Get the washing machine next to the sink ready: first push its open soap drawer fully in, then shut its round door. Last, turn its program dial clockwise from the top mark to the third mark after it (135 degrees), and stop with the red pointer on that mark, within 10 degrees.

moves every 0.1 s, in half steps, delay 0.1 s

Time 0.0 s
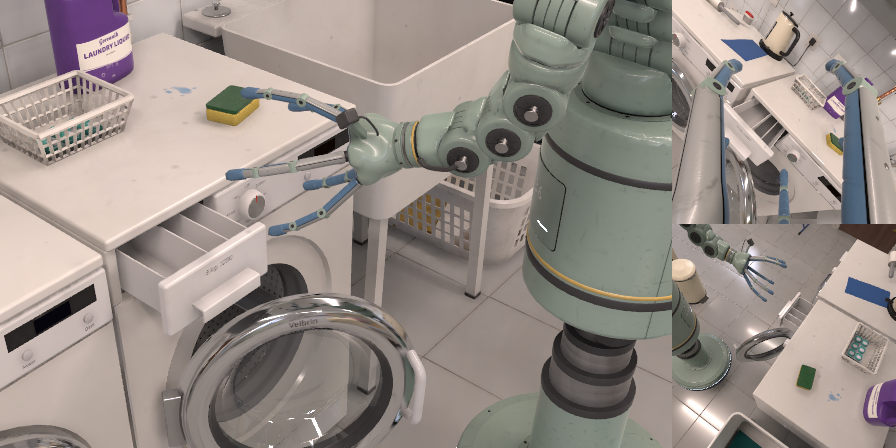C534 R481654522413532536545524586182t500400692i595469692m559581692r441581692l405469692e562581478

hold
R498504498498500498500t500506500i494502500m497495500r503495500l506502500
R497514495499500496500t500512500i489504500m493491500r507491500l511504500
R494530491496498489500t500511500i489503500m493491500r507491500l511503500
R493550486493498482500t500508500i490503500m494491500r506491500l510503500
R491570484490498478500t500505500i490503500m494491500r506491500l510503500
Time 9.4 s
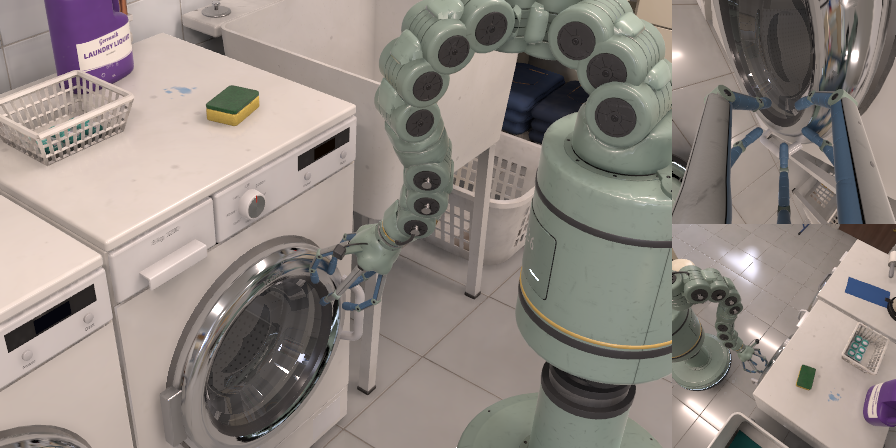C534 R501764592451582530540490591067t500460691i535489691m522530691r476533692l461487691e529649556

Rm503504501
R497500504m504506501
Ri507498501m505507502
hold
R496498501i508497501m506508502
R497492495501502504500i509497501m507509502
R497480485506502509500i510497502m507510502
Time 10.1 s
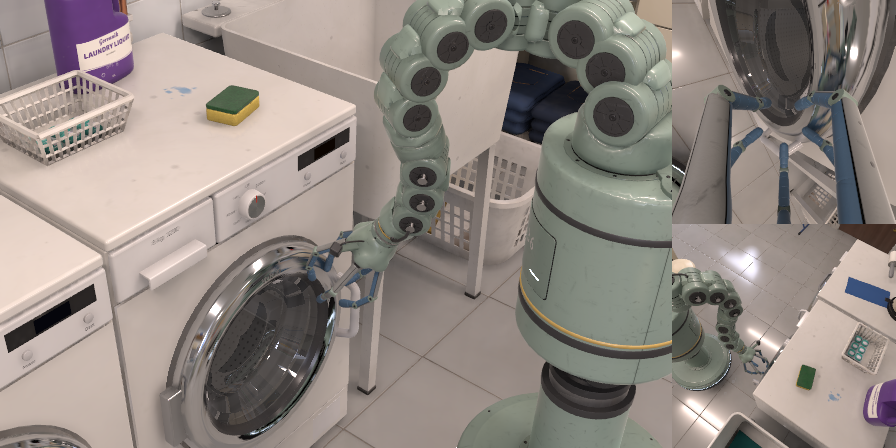C534 R501763592450581531540490591066t500460691i535489691m521529691r476533692l461487691e529650555

R495464473511502516500m507510502
R491450462516504522500i506498501m505507501
R487440455519504526500i499500500
R482434456522504531500i495502499m497496499
R480432457524506533500m496494499
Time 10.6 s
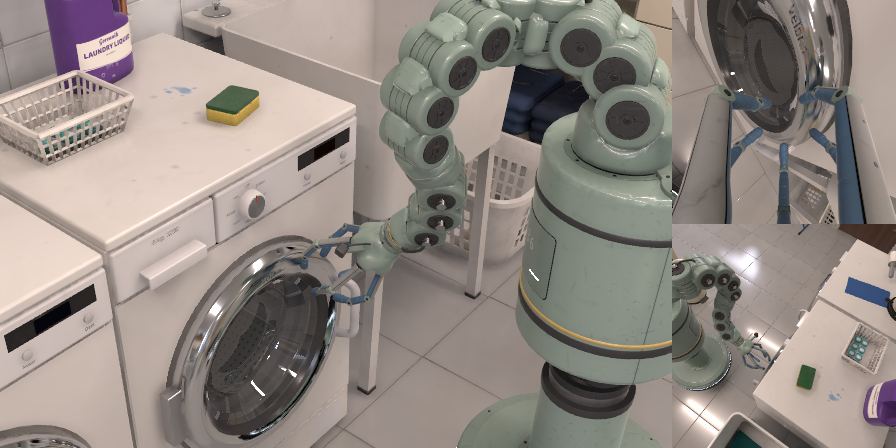C534 R497749583437565542545487588073t500460691i542486692m528538693r476533692l461487691e534654526

R476430458524506533500
R473432464524506531500m498497499
R468432467524504531500
R464432468524504533500
R463432472524504533500
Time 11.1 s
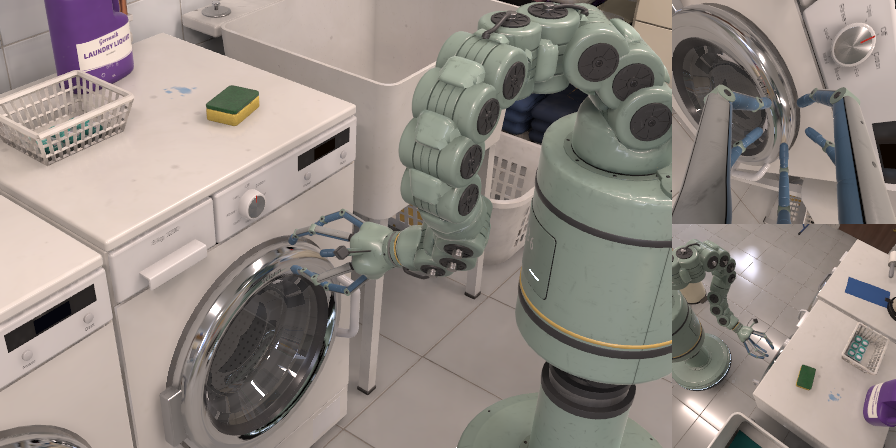C534 R488729575424534556553483583069t500460691i539487692m524532691r476533692l461487691e539658504

R460434476524504533500
R457438479520504531500
R462446484519504526500
R468458487516502522500
R479474492509500514500
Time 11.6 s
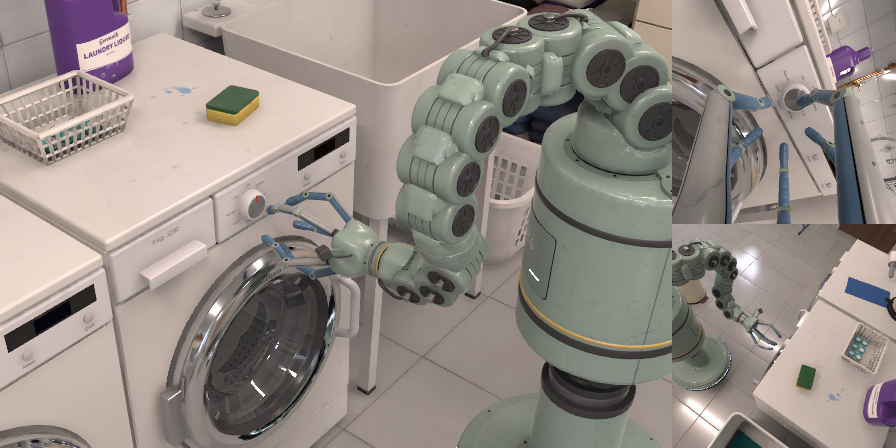C534 R479713570422506562561483578069t500460691i539487692m524532691r476533692l461487691e535661500

R488484498504500509500
R495492497503498505500
hold
hold
hold
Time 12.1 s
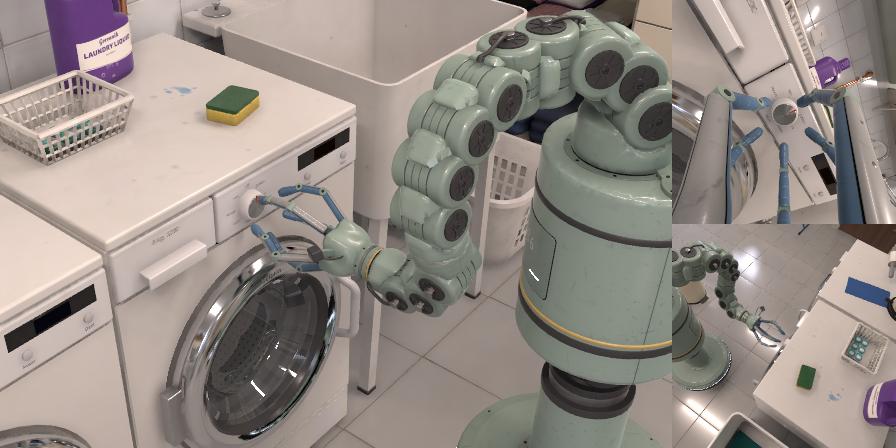C534 R476709570422500562561483577069t500460691i539487692m524532691r476533692l461487691e535662501

hold
R493500505
R485500511
R477500522
R470498527
R470498527
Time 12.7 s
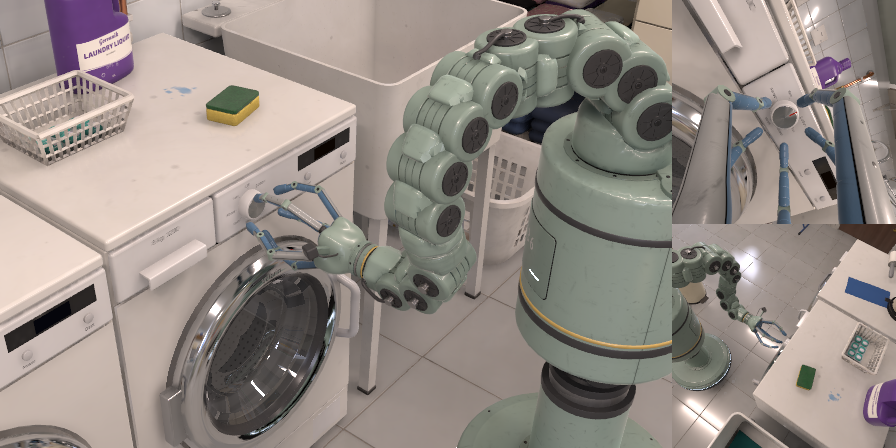C534 R473709573422499562562483577069t500460691i539487692m524532691r476533692l461487691e530661507

R478500520
R487502514500500498500
R493500507
R497500504
hold
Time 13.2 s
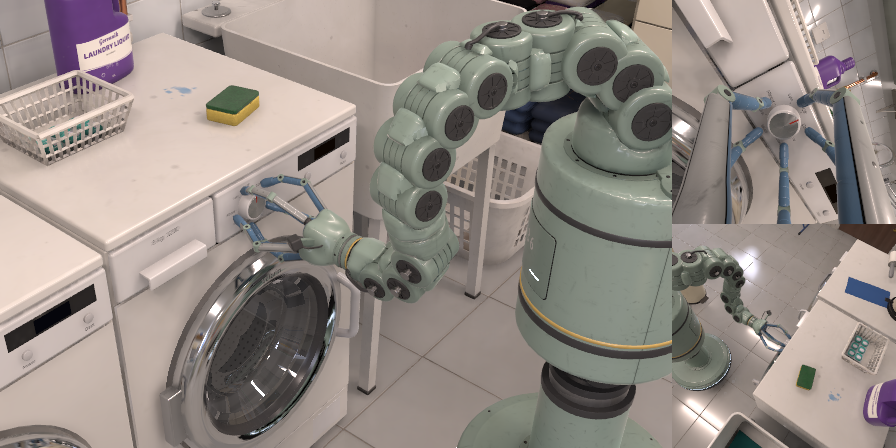C534 R468709577422500562562483577069t500460691i539487692m524532691r476533692l461487691e527660511

hold
Rt500503500i497501500m499498500r502498500l503501500
Rt500508500i492503500m495494500r505493500l508503500
Rt500512500i488504500m493491500r507490500l511504500
Rt500510500i489503500m494491500r507491500l510503500
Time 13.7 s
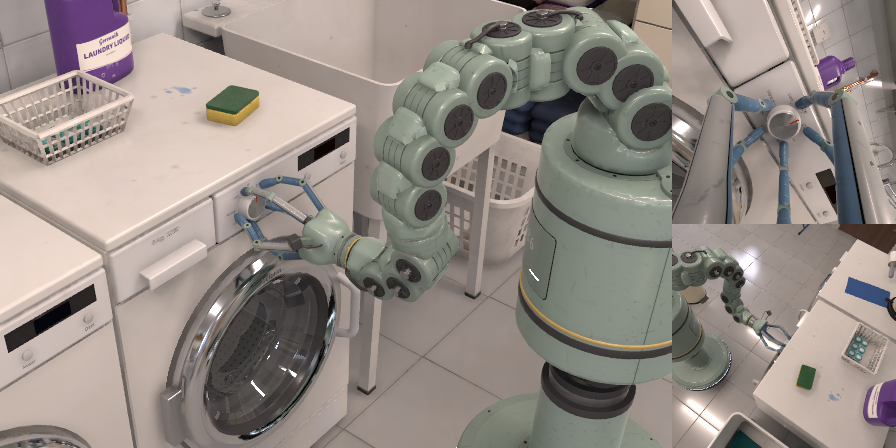C534 R468709577422500562561483577050t500469692i530490692m518525691r482525692l471490691e527660511

Rt500509498i488504497m493490497r508490497l512504497
Rt500521492i470510488m483477489r517477489l528509489
R500500502498500502500t500535484i454515476m473463478r527463477l544514477
R502500500483500513500t500536484i452516475m472462477r527462477l545515477
R502500500464500527500
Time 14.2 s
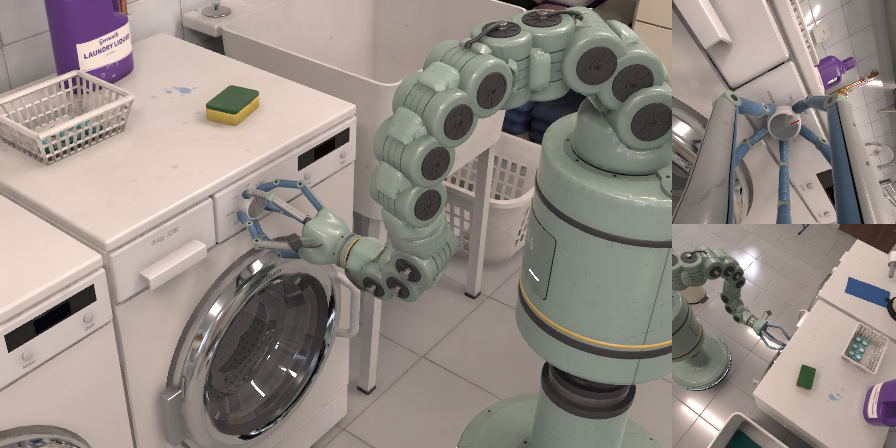C534 R468709577422500562562489578043t500471691i528491691m516522690r485521690l474492690e528660512

R502500500442500546500r527463477
R502500500425500560500m473462477
R502500500417502567500m473462477
R504498501415500567500e500500500
R504498503415500567500
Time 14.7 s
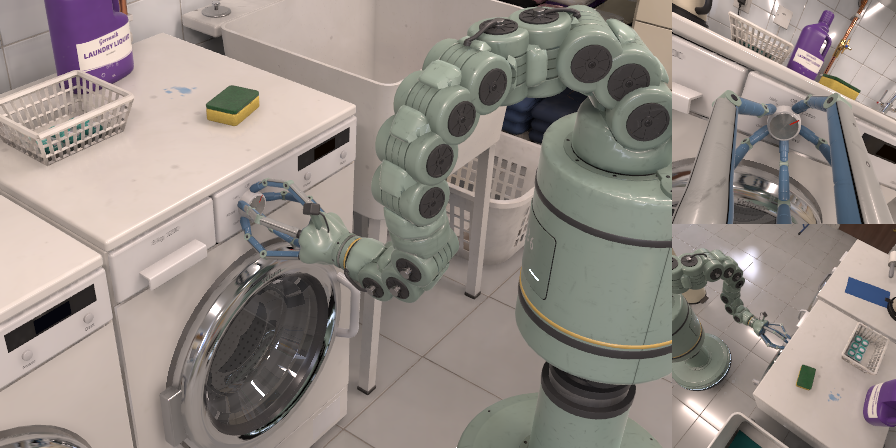C534 R468709576421500562543572554043t500471691i528491691m516522690r485521690l474492690e528660512

R504498501415500567500
R504498503415502569500
R504498503415502569500
R504498503415500569500
R505500503418500565500
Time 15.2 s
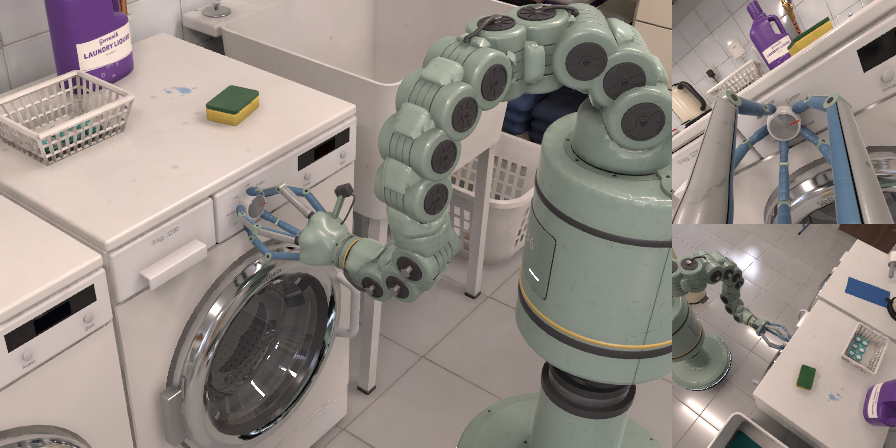C534 R467709576422500562492599491043t500471690i527491691m516522690r484521690l474492690e530660514

R505500505430500553500
R505500505449500539500
R505500503473500521500
R505500503490500508500
hold
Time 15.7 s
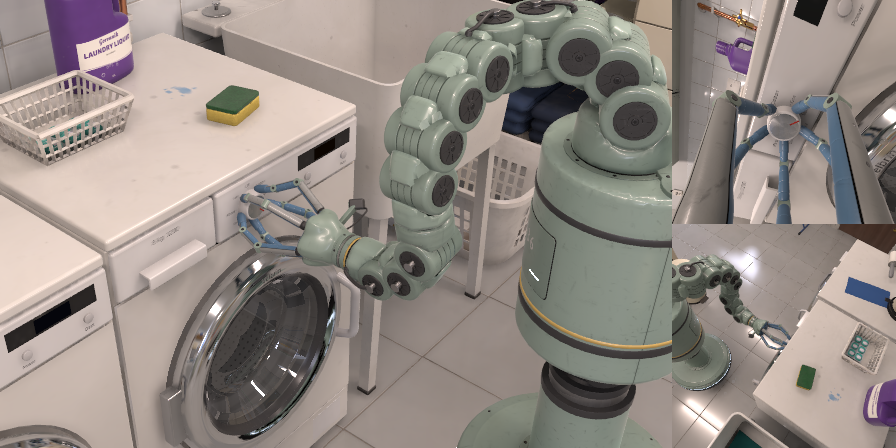C534 R467709576421500562464582455043t500472690i527491691m516522690r484521690l474492690e532659516

hold
R507500504t500527490i463512484m479470485r521471485l535511485
R510500500t500509497i487504496m493489496r508490496l512504496
R515500497t500499500i501500500m500501500r500501500l499500500
R522500490t500499500
R535500478t500498500i502499500m501501500r500500499l499500500e522504460
R541500467t500497500i503499500m501502500r500500499l500500499e530506443
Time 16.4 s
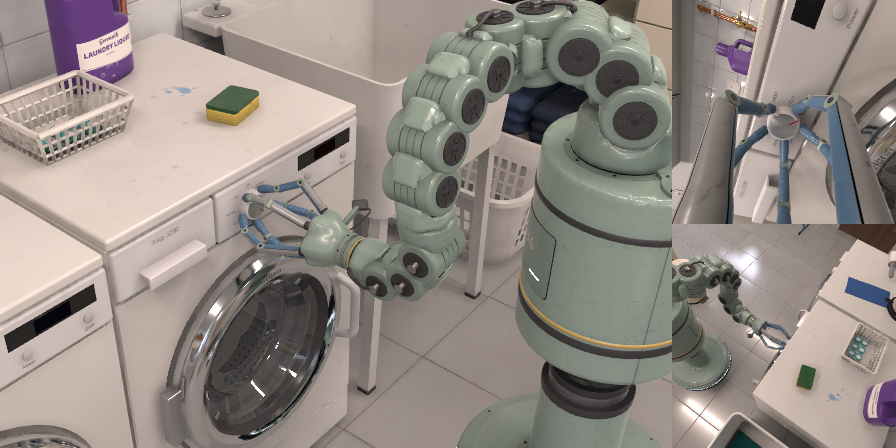C534 R472709574421500562465582455047t500470690i528491691m517523690r483524691l472491691e534660512

R551500457t500494500i507498500m504505500r496505500l494498500e541508429
R559500451t500488501i511496501m507510501r492511501l488496501e550508422
R556498454500502500500t500484501i515495501m510513501r490514501l484495501e553506431
R548500463t500482501i516495501m511515501r489515501l483494501
R534502474t500483500i517495500m511515500r489515500l483494500
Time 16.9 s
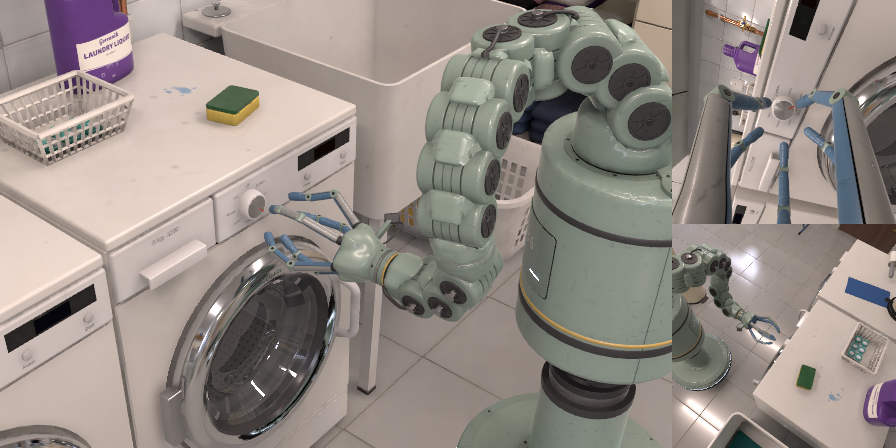C534 R486709563421500562465582455084t500451692i546485692m528538691r472539692l455485692e547661495

R520500484t500483500i517495500m511515500r490514500l483494500
Rr493510500l488496500
R502500498
hold
hold
